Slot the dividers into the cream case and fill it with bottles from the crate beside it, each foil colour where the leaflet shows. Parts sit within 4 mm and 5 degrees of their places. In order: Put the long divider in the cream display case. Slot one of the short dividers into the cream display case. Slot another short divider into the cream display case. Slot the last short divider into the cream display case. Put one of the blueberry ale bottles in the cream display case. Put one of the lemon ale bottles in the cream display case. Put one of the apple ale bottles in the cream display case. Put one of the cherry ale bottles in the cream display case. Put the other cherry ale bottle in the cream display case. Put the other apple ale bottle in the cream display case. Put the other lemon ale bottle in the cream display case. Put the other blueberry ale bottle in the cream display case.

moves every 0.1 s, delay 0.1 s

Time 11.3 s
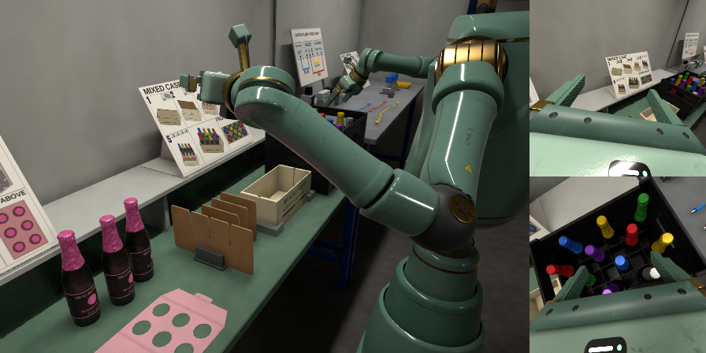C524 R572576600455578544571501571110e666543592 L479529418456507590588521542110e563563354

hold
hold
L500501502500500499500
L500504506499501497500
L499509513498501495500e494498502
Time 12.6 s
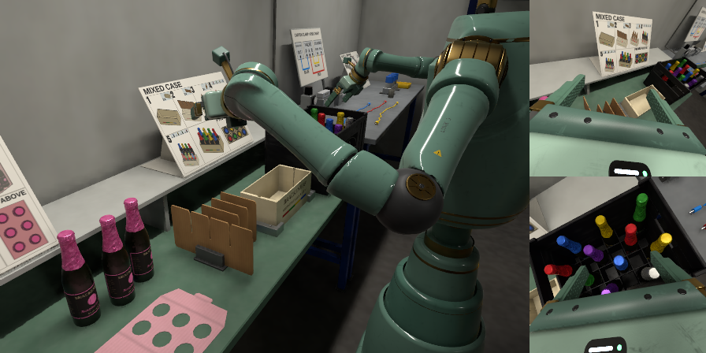C524 R572576600456578544571500571110e666543593 L478550442466539585592495539110e552558358

L504540516485490486500
L503539509485488488500e487483503
L502537502485487490500e488480501
L501534495486485492500e490481500
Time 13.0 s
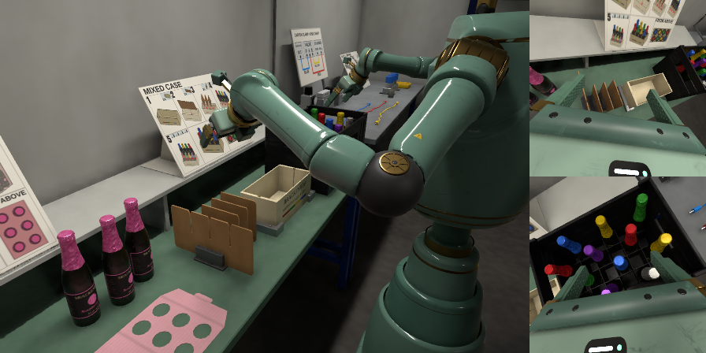C524 R572576600456578544571500571110e666543592 L480565449466561572585487551110e545552360

L500531490488485494500e493484499
L499527486490485497500e495485498
L499523484491485498500e496486498
L499519483493487499500e497487498
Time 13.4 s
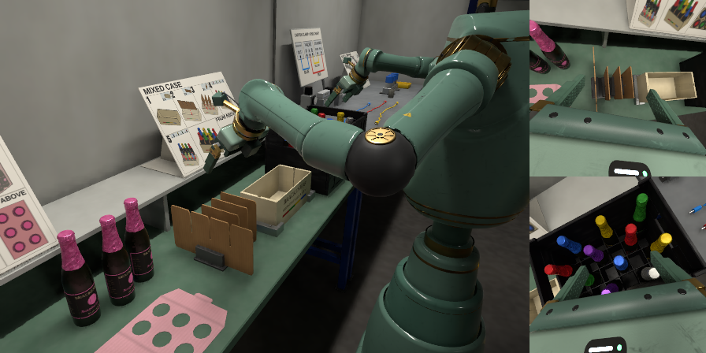C524 R572576600456578544571500571110e666543592 L479581446459578548568491573110e541544359

L498515484494488500500e498489498
L499512485495490501500e499492498
L499508489497493501500e500494498
L500505492498495500500e500496499
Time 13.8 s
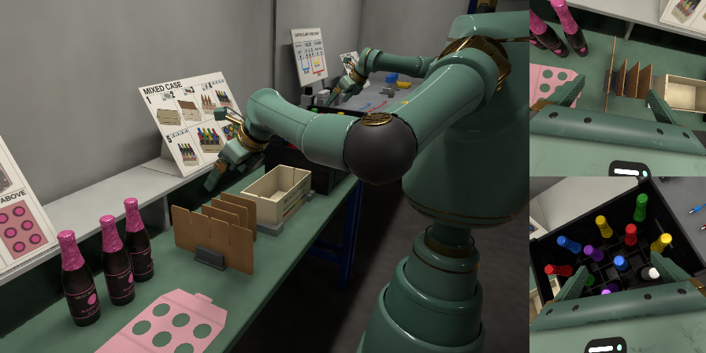C524 R572576600456578544571500571110e666543592 L479588439452582532553498585110e541540359

L500503495499497500500
hold
hold
hold
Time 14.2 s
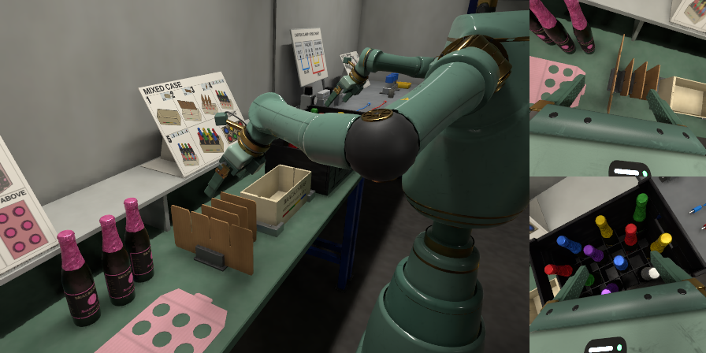C524 R572576600456578544571500571110e666543592 L478590437450582528549500587110e541539358

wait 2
L501499500
L501499501
hold
L500499500
hold
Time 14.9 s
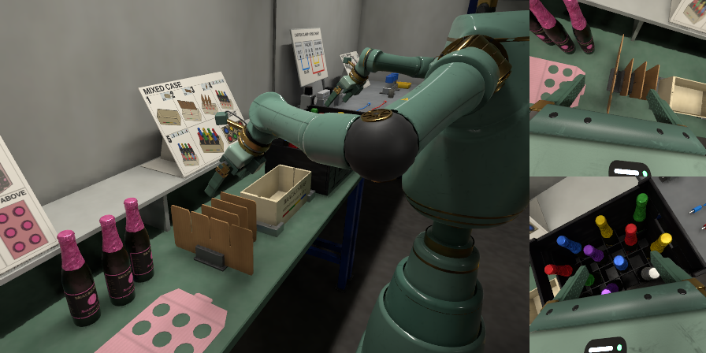C524 R572576600456578544571500571110e666543592 L479590437450582528549500587110e541539358

L500500499500500500460
L500504500500500500460
L500510500500500500460
L499514501500500500460
L498516501500500500466
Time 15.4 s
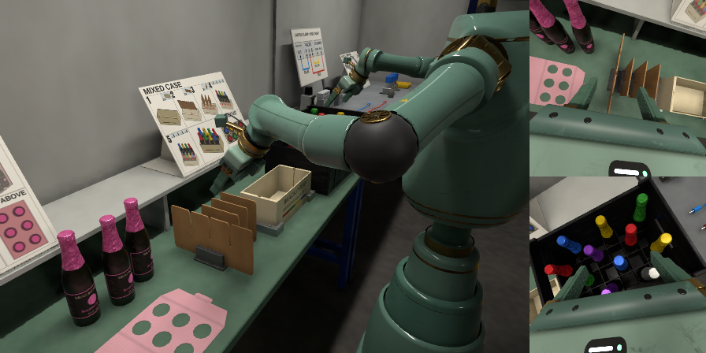C524 R572576600456578544571500571110e666543592 L478592437450582528549500587062e541539359

L499516500
L499516501
L499517500
L499517501500500501500
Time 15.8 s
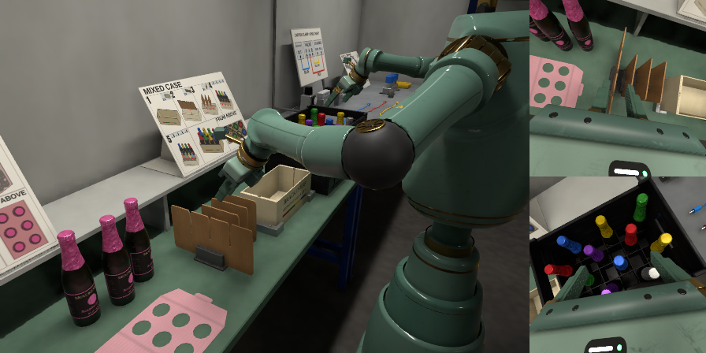C524 R572576600456578544571500571110e666543592 L478599438450582528549500587028e540543360

L499517501
L499517500
L499516501
L498516501
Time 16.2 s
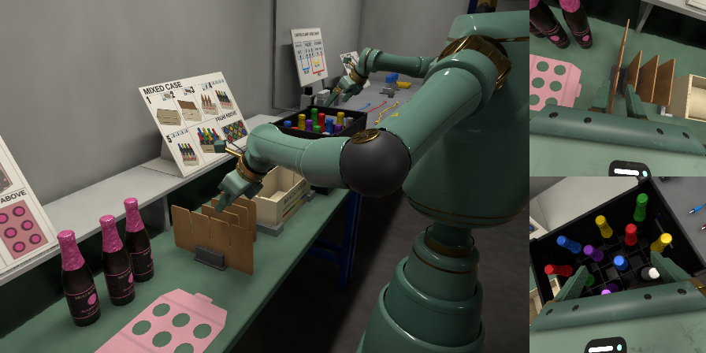C524 R572576600456578544571500571110e666543592 L477607438450582528549500587028e540547362

L496518502
L493521504
L489524506
L485526508
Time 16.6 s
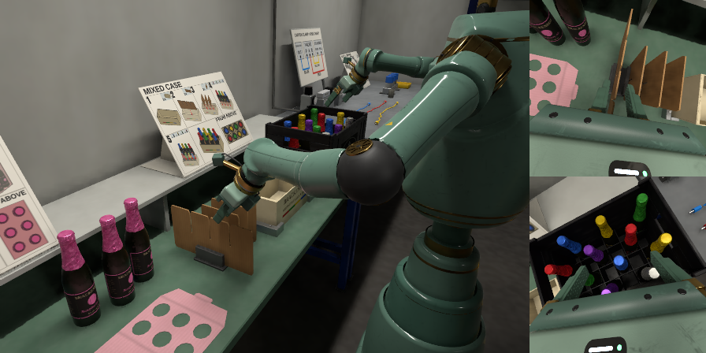C524 R572576600456578544571500571110e666543592 L475615439450582528549500587028e540552365

L486522508
L490515506
L495507503
hold
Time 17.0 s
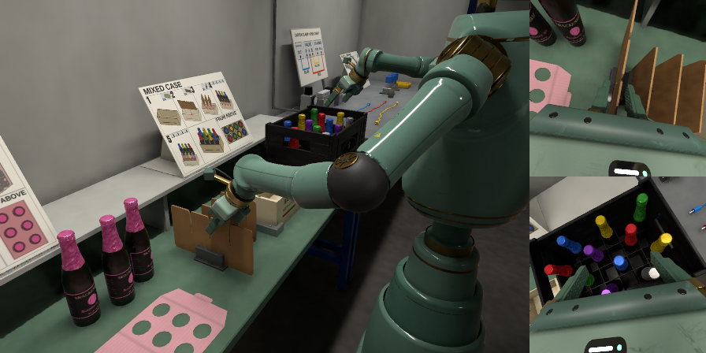C524 R572576600456578544571500571110e666543592 L469624442450582528549500587028e538558372

hold
L500500500500500500472
L500500500
hold
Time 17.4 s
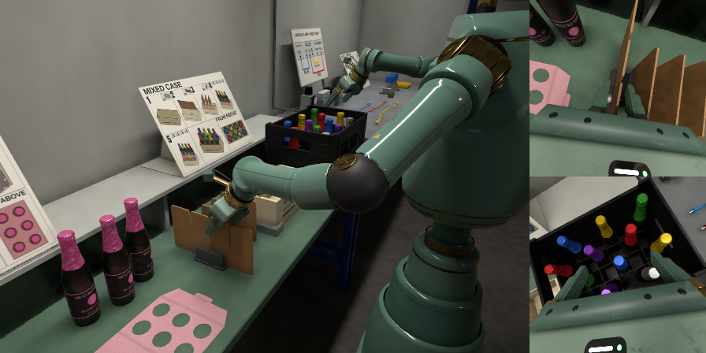C524 R572576600456578544571500571110e666543592 L469625443450582528549500587024e538559372

hold
hold
L500492500
L500483500
